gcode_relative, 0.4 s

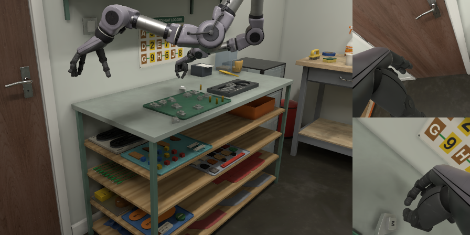R 430 -403 942, 5 -1 -100, 91 -42 5, 0, tips 16 37 122, 21 56 123, 5 45 63, -12 42 56, -28 39 51. L 593 425 1133, 0 0 -100, -100 0 0, 96, tips 15 12 123, 26 -105 124, 5 -106 125, -16 -106 122, -40 -102 103. Base. Camera 73 1468 1389, 19 -92 -35, -98 -20 1

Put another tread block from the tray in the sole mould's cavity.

T1 G91 G1 X-59.0 Y-11.1 Z0.1 A-0.1 B0.3 C28.4 S2.2
T1 M100 (thumb) -1.0 -2.6 2.4
T1 M100 (index) 0.2 2.2 2.4
T1 M100 (middle) 0.0 -1.0 12.1
T1 M100 (ring) -0.1 -1.8 10.0
T1 M100 (little) 0.7 -2.1 8.1
